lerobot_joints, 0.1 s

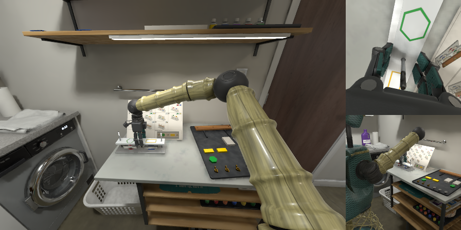R joints 121 12 57 87 -56 -69 -18, 779 80 71, 0 0 -100, 98 -20 0, 56. Torso joints 458. Base. Camera 141 -17 539, 89 -16 -43, -18 -98 0
{"j1.pos": 120.9, "j2.pos": 11.9, "j3.pos": 56.9, "j4.pos": 87.1, "j5.pos": -56.3, "j6.pos": -69.3, "j7.pos": -18.5, "grip.pos": 50, "t1.pos": 457.7, "forward.pos": 0.0, "left.pos": 0.0, "turn_left.pos": 0.0}

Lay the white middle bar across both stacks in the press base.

{"j1.pos": 120.8, "j2.pos": 12.0, "j3.pos": 56.9, "j4.pos": 87.0, "j5.pos": -56.3, "j6.pos": -69.3, "j7.pos": -18.5, "grip.pos": 63, "t1.pos": 457.7, "forward.pos": 0.0, "left.pos": 0.0, "turn_left.pos": 0.0}
